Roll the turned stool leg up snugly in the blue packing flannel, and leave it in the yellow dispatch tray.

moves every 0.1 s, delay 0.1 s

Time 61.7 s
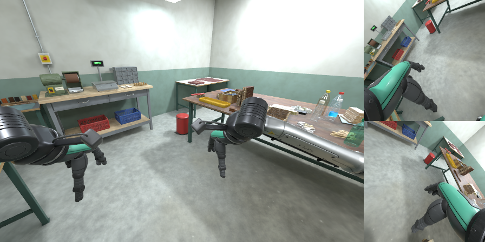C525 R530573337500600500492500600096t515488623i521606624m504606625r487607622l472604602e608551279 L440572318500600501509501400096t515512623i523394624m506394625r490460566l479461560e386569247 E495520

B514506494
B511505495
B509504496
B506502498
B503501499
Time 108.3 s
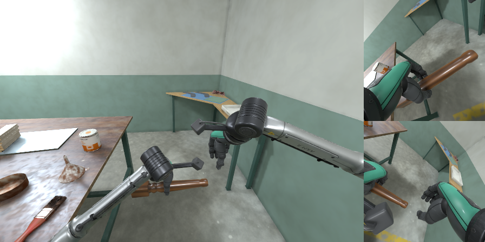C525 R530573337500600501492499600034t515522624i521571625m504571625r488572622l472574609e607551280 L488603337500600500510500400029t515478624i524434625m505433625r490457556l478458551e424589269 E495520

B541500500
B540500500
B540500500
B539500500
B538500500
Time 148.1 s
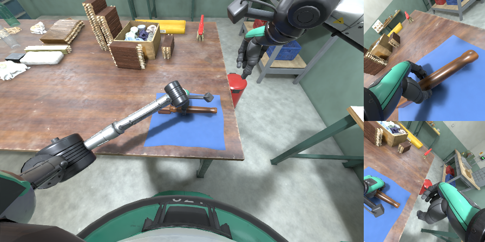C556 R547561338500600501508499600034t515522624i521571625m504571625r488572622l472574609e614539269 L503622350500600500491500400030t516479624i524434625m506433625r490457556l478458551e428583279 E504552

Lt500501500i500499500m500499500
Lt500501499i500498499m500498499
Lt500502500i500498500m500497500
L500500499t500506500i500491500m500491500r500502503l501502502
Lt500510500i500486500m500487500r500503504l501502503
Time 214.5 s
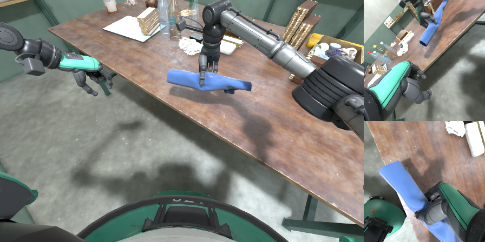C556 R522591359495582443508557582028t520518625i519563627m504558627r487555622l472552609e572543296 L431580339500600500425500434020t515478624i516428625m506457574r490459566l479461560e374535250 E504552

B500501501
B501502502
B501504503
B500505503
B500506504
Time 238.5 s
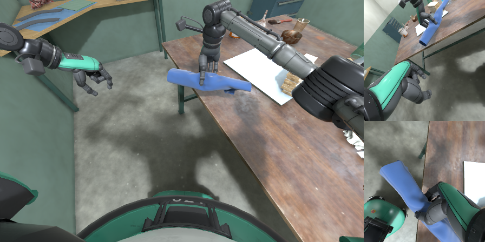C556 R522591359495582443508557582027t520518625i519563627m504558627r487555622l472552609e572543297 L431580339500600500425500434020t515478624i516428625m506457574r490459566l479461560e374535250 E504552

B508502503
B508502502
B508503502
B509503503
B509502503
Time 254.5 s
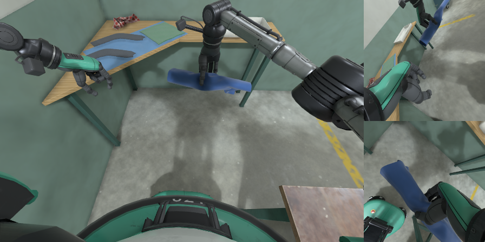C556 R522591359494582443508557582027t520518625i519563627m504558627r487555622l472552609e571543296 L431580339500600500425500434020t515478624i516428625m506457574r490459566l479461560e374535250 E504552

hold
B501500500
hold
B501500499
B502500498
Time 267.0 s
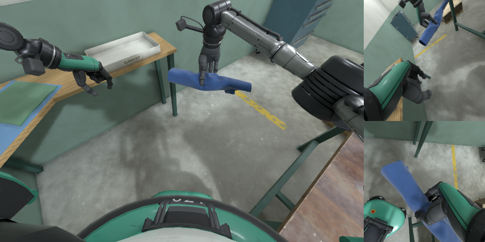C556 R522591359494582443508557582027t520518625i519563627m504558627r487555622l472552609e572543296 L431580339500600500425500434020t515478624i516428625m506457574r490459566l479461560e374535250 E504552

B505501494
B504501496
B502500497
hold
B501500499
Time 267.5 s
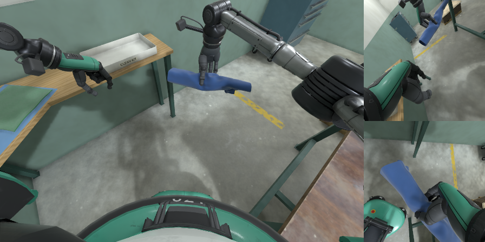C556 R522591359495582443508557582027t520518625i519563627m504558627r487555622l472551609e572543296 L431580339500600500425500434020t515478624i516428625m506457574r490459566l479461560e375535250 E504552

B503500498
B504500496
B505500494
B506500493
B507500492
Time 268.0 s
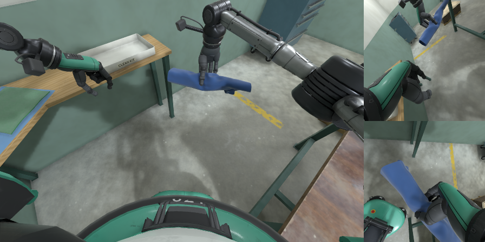C556 R522591359495582443508557582027t520518625i519563627m504558627r487555622l472552609e572543296 L431580339500600500425500434020t515478624i516428625m506457574r490459566l479461560e374535250 E504552

B508501491
B509501489
B510500489
B511500489
B511501488
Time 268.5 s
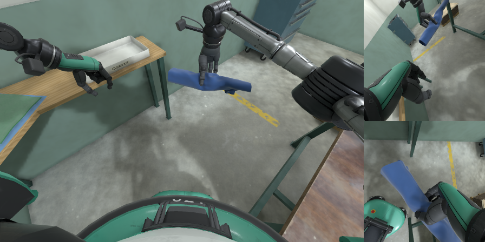C556 R523591359495582443508557582027t520518625i519563627m504558627r487555622l472551609e572543296 L431580339500600500425500434020t515478624i516428625m506457574r490459566l479461560e375535250 E504552

B510501488
B510500489
B509500490
B508500490
B507500491
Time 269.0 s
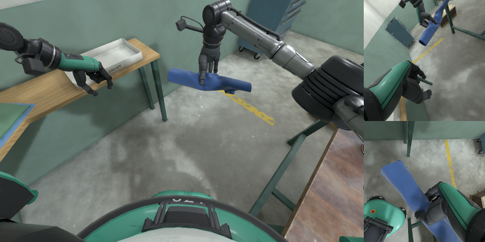C556 R522591359495582443508557582027t520518625i519563627m504558627r487555622l472551609e572543296 L431580339500600500425500434020t515478624i516428625m506457574r490459566l479461560e374535250 E504552

B507500493
B505501495
B504501496
hold
hold
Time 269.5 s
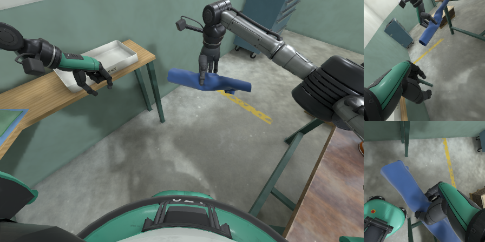C556 R522591359494582443508557582027t520518625i519563627m504558627r487555622l472551609e572543296 L431580339500600500425500434020t515478624i516428625m506457574r490459566l479461560e374535250 E504552

B501500498
B503500497
B504500496
B505500494
B507500492
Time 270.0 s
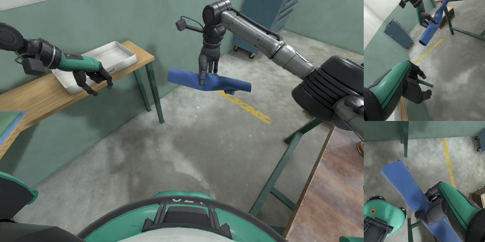C556 R522591359495582443508557582027t520518625i519563627m504558627r487555622l472551609e572543297 L431580339500600500425500434020t515478624i516428625m506457574r490459566l479461560e374535250 E504552

B508500491
B509500490
B509501489
B510501489
B510500489
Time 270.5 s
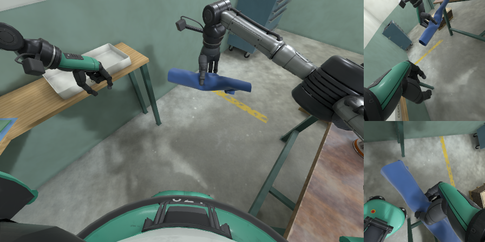C556 R522591359494582443508557582027t520518625i519563627m504558627r487555622l472551609e572543296 L431580339500600500425500434020t515478624i516428625m506457574r490459566l479461560e374535250 E504552

B511500489
B510500488
B510500489
B509501490
B508501491
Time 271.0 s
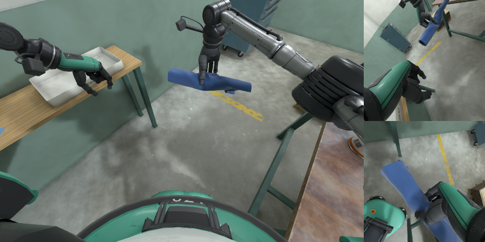C556 R522591359494582443508557582027t520518625i519563627m504558627r487555622l472551609e572543296 L431580339500600500425500434020t515478624i516428625m506457574r490459566l479461560e374535250 E504552

B507500492
B506500493
B505500495
B503500497
B498500501
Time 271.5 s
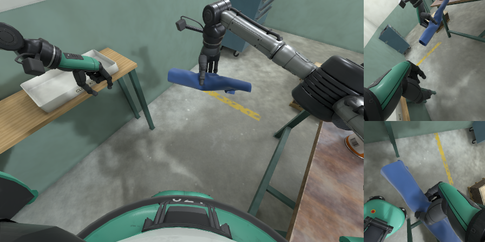C556 R522591359494582443508557582027t520518625i519563627m504558627r487555622l472551609e572543296 L431580339500600500425500434020t515478624i516428625m506457574r490459566l479461560e374535250 E504552

hold
hold
hold
hold
hold
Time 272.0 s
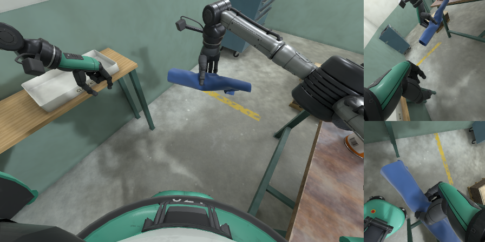C556 R522590359495582444508557582027t520518625i519563627m504558627r487555622l472551609e572543297 L431580339500600500425500434020t515478624i516428625m506457574r490459566l479461560e374535251 E504552

hold
hold
hold
hold
hold
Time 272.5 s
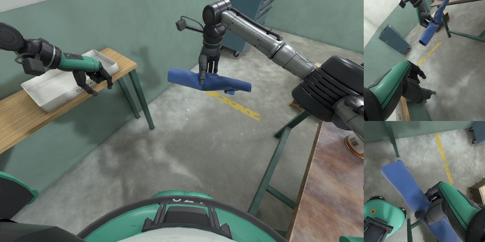C556 R522591359495582443508557582027t520518625i519563627m504558627r487555622l472551609e572543297 L431580339500600500425500434020t515478624i516428625m506457574r490459566l479461560e374535250 E504552

hold
hold
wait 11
B501500499
B503500498
B504500496
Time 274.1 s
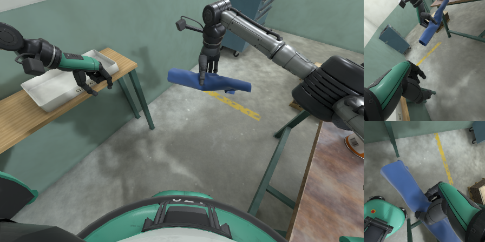C556 R522591359495582443508557582027t520518625i519563627m504558627r487555622l472551609e572543297 L431580339500600500425500434020t515478624i516428625m506457574r490459566l479461560e374535250 E504552

B505500495
B507501494
B508501492
B508500491
B509500491
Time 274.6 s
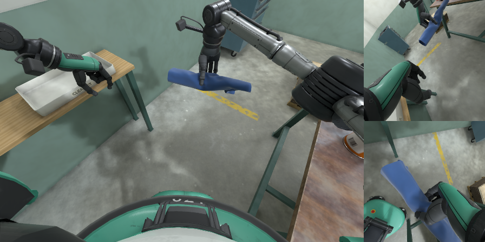C556 R522591359495582443508557582027t520518625i519563627m504558627r487555622l472551609e572543297 L431580339500600500425500434020t515478624i516428625m506457574r490459566l479461560e374535250 E504552

B510501490
B511501489
B511500490
B510500490
B509501490
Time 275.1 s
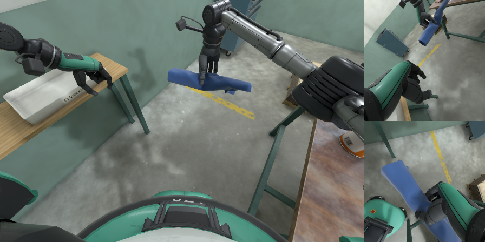C556 R522591359495582443508557582027t520518625i519563627m504558627r487555622l472551609e572543296 L431580339500600500425500434020t515478624i516428625m506457574r490459566l479461560e374535250 E504552

B509501490
B509500491
B508500492
Rm500487495 B507500494
B505500495
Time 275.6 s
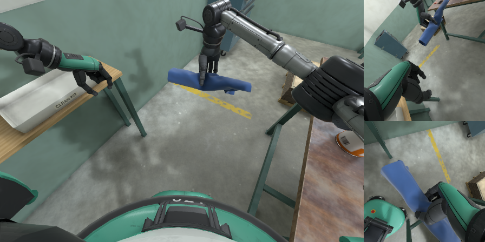C556 R522591359495582443508557582027t520518625i519563627m504558627r487555622l472551609e572543296 L431580339500600500425500434020t515478624i516428625m506457574r490459566l479461560e374535250 E504552

B504500496
Rt498536489i501477492
B501500499
B501500499
Rm501487494l500499500 B502501498
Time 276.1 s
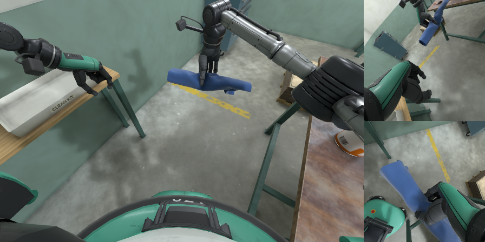C556 R522591359494582443508557582027t520518625i520562627m503558627r487555622l472552609e572543296 L431580339500600500425500434020t515478624i516428625m506457574r490459566l479461560e374535250 E504552

B504501496
B505500495
B506500494
B507500493
B509500491
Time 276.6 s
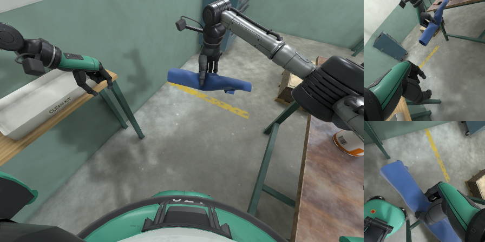C556 R522591359495582443508557582027t520518625i520562627m503557627r487555622l472551610e572543296 L431580339500600500425500434020t515478624i516428625m506457574r490459566l479461560e374535250 E504552

B509501491
B510501490
B510500490
B511500490
B510501489
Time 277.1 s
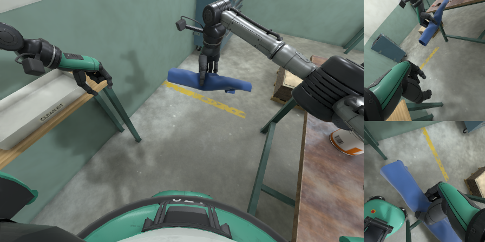C556 R523591359495582443508557582026t520518625i520562627m503557627r487555622l472551610e572543296 L431580339500600500425500434020t515478624i516428625m506457574r490459566l479461560e375535250 E504552

B510501489
B510500490
B509500492
B508500492
B507501493
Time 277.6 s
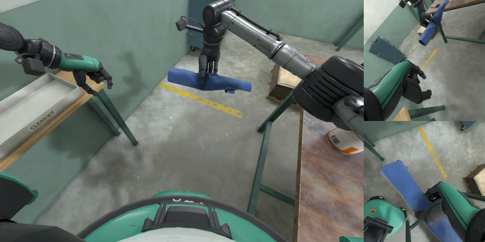C556 R522591359495582443508557582026t520518625i520562627m503557627r487555622l472551610e572543296 L431580339500600500425500434020t515478624i516428625m506457574r490459566l479461560e374535250 E504552

B506501494
B504500496
B503500497
hold
hold
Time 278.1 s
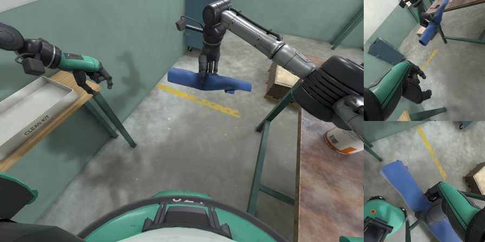C556 R522591359495582443508557582026t520519625i520562627m503557627r487555622l472551610e572543296 L431580339500600500425500434020t515478624i516428625m506457574r490459566l479461560e374535250 E504552

B501500498
B503500497
B505500495
B506500494
B508500493
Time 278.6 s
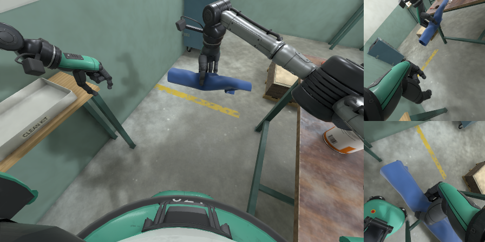C556 R522591359495582443508557582026t520519625i520562627m503557627r488555622l472552610e572543297 L431580339500600500425500434020t515478624i516428625m506457574r490459566l479461560e374535250 E504552

B509500492
B509501491
B509501490
B510500489
B511500489
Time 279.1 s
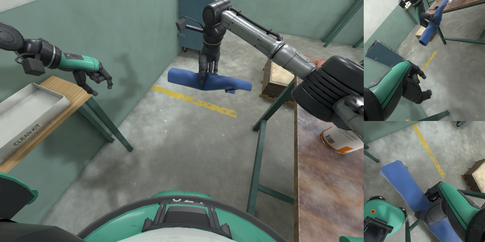C556 R522591359494582443508557582026t520519625i520562627m503557627r488555622l472552610e572543296 L431580339500600500425500434020t515478624i516428625m506457574r490459566l479461560e374535250 E504552

B511501490
B510501490
B509500491
B508500491
B508500492
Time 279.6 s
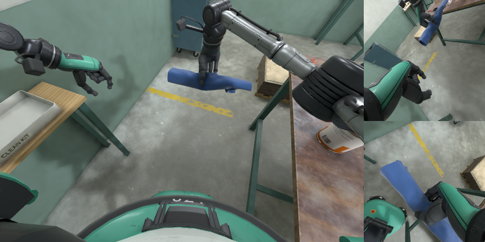C556 R523591359495582443508557582026t520519625i520562627m503557627r488555622l472552610e572543296 L431581339500600500425500434020t515478624i516428625m506457574r490459566l479461560e375535250 E504552

B507501493
B505501495
B504500496
hold
hold
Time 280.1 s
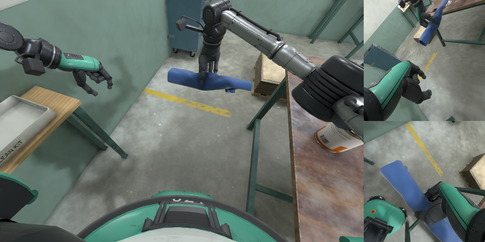C556 R523591359495582443508557582025t520519625i520562627m503557627r488555622l472552610e572543296 L431581339500600500425500434020t515478624i516428625m506457574r490459566l479461560e375535250 E504552

B501500499
B502500497
B504500496
B505501495
B507501494
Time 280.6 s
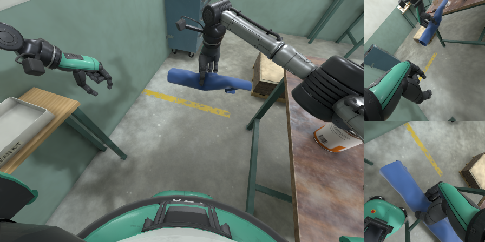C556 R522591359495582443508557582025t520519625i520562627m503557627r488555622l472552610e572543297 L431580339500600500425500434020t515478624i516428625m506457574r490459566l479461560e374535250 E504552

B508500492
B509500491
B509501491
B510501490
B510500489
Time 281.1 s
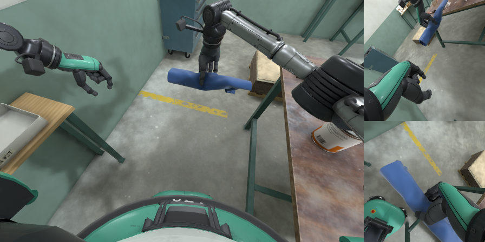C556 R522591359494582443508557582025t520519625i520562627m503557627r488555622l472552610e572543296 L431580339500600500425500434020t515478624i516428625m506457574r490459566l479461560e374535250 E504552

B510500490
B510500490
B510501490
B510501490
B509500491
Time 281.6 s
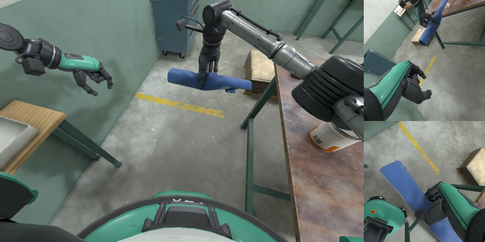C556 R522591359494582443508557582025t520519625i520562627m503557627r488555622l472552610e572543296 L431580339500600500425500434020t515478624i516428625m506457574r490459566l479461560e374535250 E504552

B507500493
B506500494
B505500495
B504500496
hold
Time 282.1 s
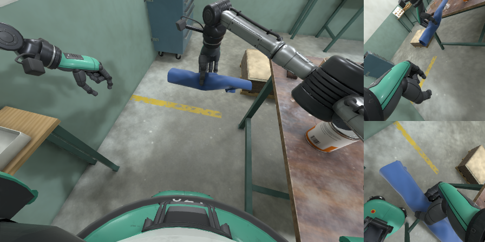C556 R522591359494582443508557582025t520519625i520562627m503557627r488555622l472552610e572543296 L431580339500600500425500434020t515478624i516428625m506457574r490459566l479461560e374535250 E504552

hold
B501500499
B503501497
B504501496
B505500495
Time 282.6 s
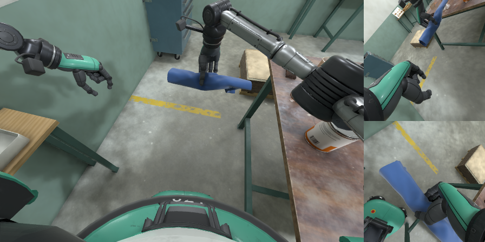C556 R522591359494582443508557582025t520519625i520562627m503557627r488555622l472552610e572543297 L431580339500600500425500434020t515478624i516428625m506457574r490459566l479461560e374535251 E504552

B507500493
B508500492
B509500491
B510501490
B510501489
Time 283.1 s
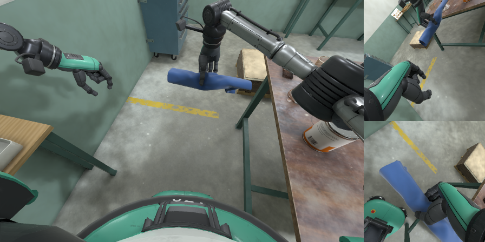C556 R522591359495582443508557582025t520519625i520562627m503557627r488555622l472552610e572543297 L431580339500600500425500434020t515478624i516428625m506457574r490459566l479461560e374535250 E504552

B510500490
B511500490
B510501490
B509501490
B509500491
